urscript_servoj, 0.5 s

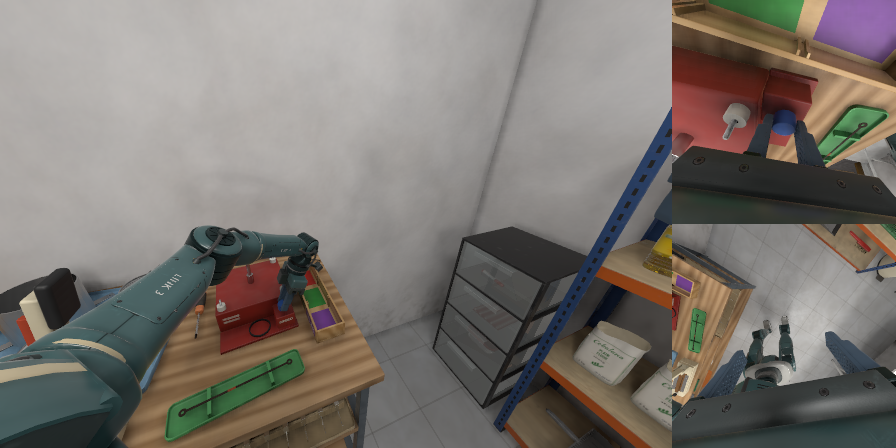R joints 157 35 -121 89 -39 105 -134, 369 -193 1387, 0 0 -100, 0 -100 0, 110. L joints 86 32 -123 43 -79 85 -29, 530 417 922, -31 27 -91, -64 -77 0, 31. Torso joints 488. Base. Head 25 25. Camera 113 39 1449, 82 38 -42, 42 -91 0
servoj([2.7387, 0.6052, -2.1080, 1.5593, -0.6761, 1.8314, -2.3324]) # right
rq_move(0) # right
servoj([1.5024, 0.5535, -2.1411, 0.7582, -1.3723, 1.4844, -0.5117]) # left
rq_move(184) # left
set_torso([0.488])
set_base([0.000, 0.000, 0.0000])
set_head([0.4355, 0.4377])

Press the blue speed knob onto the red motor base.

servoj([2.7331, 0.5970, -2.1079, 1.5505, -0.6760, 1.8314, -2.3343]) # right
servoj([1.4514, 0.5238, -2.1349, 0.6898, -1.3683, 1.4635, -0.5379]) # left
rq_move(255) # left
set_base([0.000, 0.000, 0.0003])
set_head([0.4327, 0.4377])
